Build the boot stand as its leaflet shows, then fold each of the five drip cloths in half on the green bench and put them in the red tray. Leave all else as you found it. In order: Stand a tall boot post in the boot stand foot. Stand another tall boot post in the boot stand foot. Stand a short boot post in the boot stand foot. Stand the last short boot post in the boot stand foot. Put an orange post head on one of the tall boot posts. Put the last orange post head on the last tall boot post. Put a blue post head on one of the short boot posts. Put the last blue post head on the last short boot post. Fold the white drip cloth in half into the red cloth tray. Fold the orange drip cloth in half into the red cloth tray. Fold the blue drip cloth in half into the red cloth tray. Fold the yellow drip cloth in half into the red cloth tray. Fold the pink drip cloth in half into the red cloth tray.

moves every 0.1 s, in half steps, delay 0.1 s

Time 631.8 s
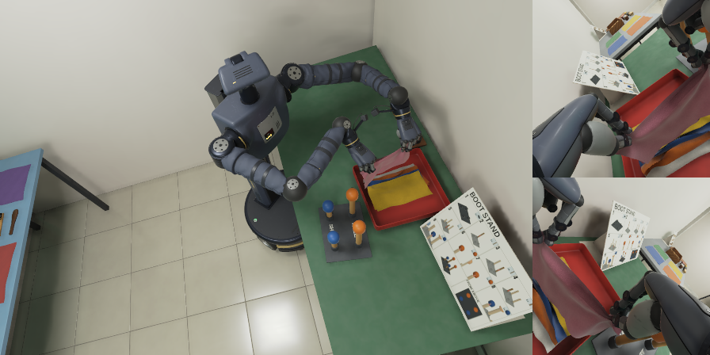C557 R541816435506599487562486423000t513537624i524545624m506550623r490543556l478542551e469777400 L580817455506599488478513597000t515463626i524451625m508450627r490457556l478458551e548798555

hold
hold
hold
hold
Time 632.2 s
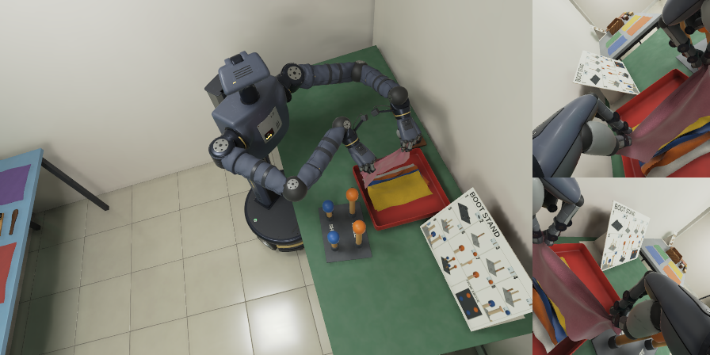C557 R541817435506599487562486423000t513537624i524545624m506550623r490543556l478542551e469777400 L580817455506599488478513597000t515463626i524451625m508450627r490457556l478458551e548798555

hold
hold
hold
hold
hold
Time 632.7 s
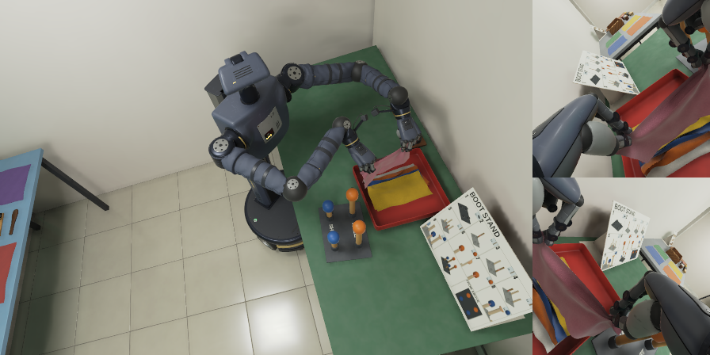C557 R541817435506599487562486423000t513537624i524545624m506550623r490543556l478542551e469777400 L580817455506599488478513597000t515463626i524451625m508450627r490457556l478458551e548798555

hold
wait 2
R502502494 L503500493
R506502489498502499500 L508502486498502499500
R512506481496504499500 L513504477496504499500
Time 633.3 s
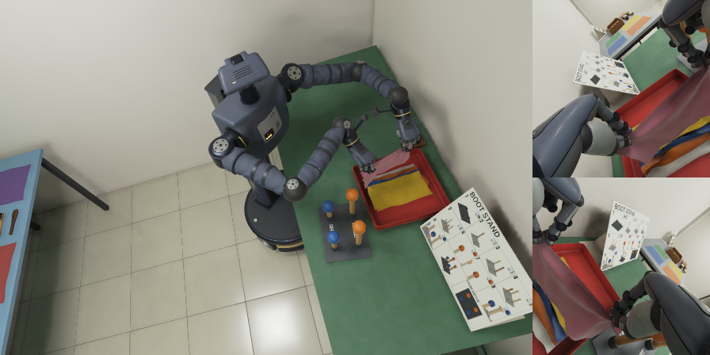C557 R541817435506599487562486423000t513537624i524545624m506550623r490543556l478542551e469777400 L581817454506599488478513597000t515463626i524451625m508450627r490457556l478458551e548798554

R515506478496506499500 L519506471494506498500
R519508473494508498500 L524506464495508496500
R522510470493508497500 L524508458495508496500
R521510467493506497500 L526508454494508498500
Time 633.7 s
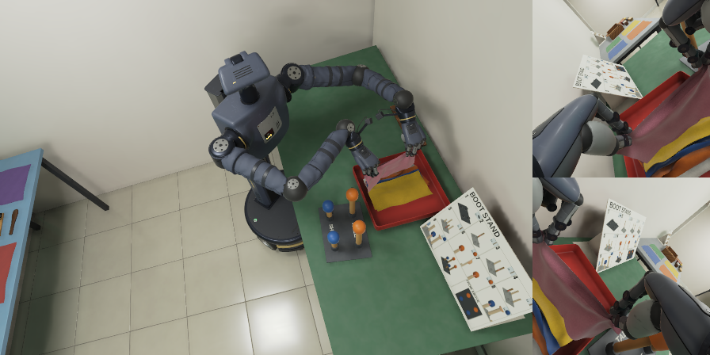C557 R544818431507599485560484421000t513537624i524545624m506550623r490543556l478542551e469778400 L584818449506599485481516597000t515463626i524451625m508450627r490457556l478458551e549799548

R522510465494506498500 L528508455493506497500
R522510465494508498500 L527506457493506495500
R523510468493508497500 L525508456493508495500
R523510468493508495500 L525508456493508497500
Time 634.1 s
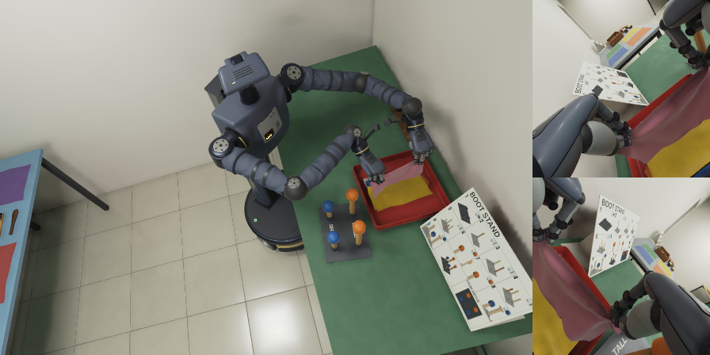C557 R549820423507598479554479419000t513537624i524545624m506550623r490543556l478542551e470779401 L591820439507598480488521597000t515463626i524451625m508450627r490457556l478458551e550801538

R521512467494508498500e502496505 L525508456493506497500
R518514464494506498500 L521510455494506498500
R516512463493506497500 L520512454494506498500
R514516463493506497500 L516514453493506497500
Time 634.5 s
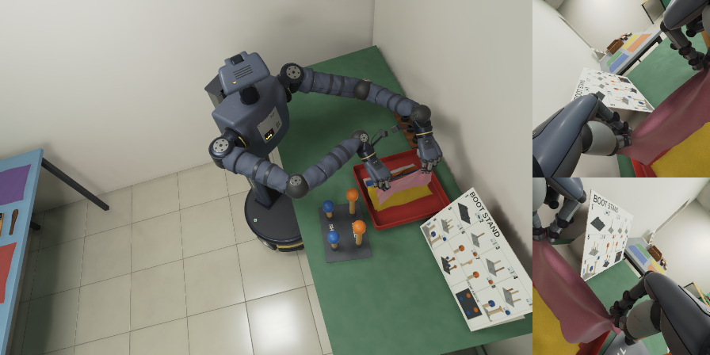C557 R553822417507596475550475417000t513537624i524545624m506550623r490543556l478542551e471779403 L595821430508597475493526596000t515463626i524451625m508450627r490457556l478458551e549801527

R512518464494506498500 L513516454493506495500
R508520462494506498500 L511518455494506498500
R504522461494504498500 L507518453494504498500
R502524460494502498500 L504520455494502498500
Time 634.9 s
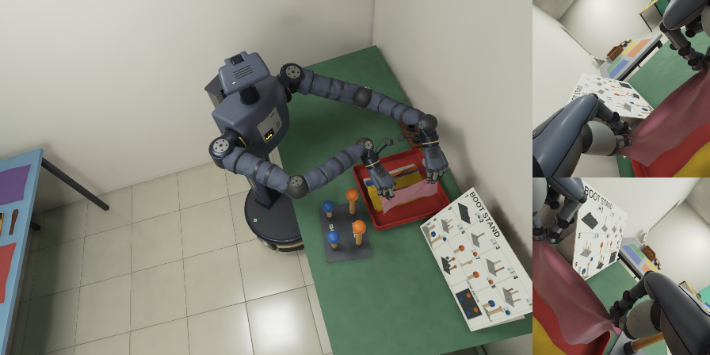C557 R557827407508595469545469416000t513537624i524545624m506550623r490543556l478542551e471781403 L599825419508595470498530595000t515463626i524451625m508450627r490457556l478458551e548800516

R500524461494502498500 L502524456494502498500
R498530465496504499500e489532494 L501530462494502498500
R499538474496504499500 L500536472496502499500
R501544492 L502540490
